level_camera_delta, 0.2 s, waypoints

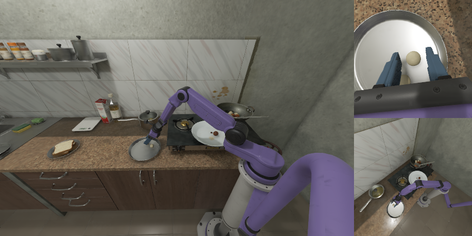R -221 603 650, -60 80 3, 4 0 100, 47. Camera 1448, 0 53 85, 100 0 0

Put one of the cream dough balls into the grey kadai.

R496514500500500500500
